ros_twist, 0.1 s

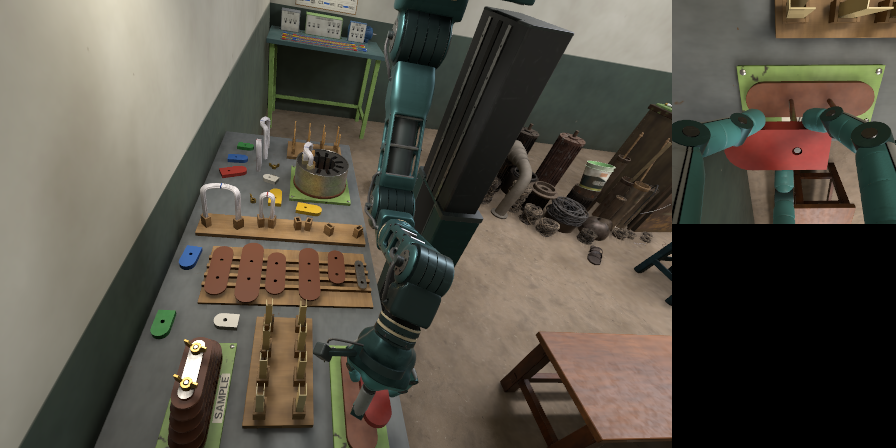R 158 497 143, 1 -1 -100, -50 -87 0, 50, tips 0 -27 153, 23 14 154, -40 23 153. Base. Camera 312 735 699, -15 -76 -64, -99 6 16

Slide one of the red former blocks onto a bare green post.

twist: {linear: {x: 0.000, y: -0.002, z: -0.033}, angular: {x: 0.00, y: 0.00, z: 0.00}}
gripper: {position: 0.035}
thumb: {thumb_x: 0.000, thumb_y: 0.000, thumb_z: 0.000}
index: {index_x: 0.000, index_y: 0.000, index_z: 0.000}
middle: {middle_x: 0.000, middle_y: 0.000, middle_z: 0.000}
cmd_vel: {linear: {x: 0.000, y: 0.000}, angular: {z: 0.00}}
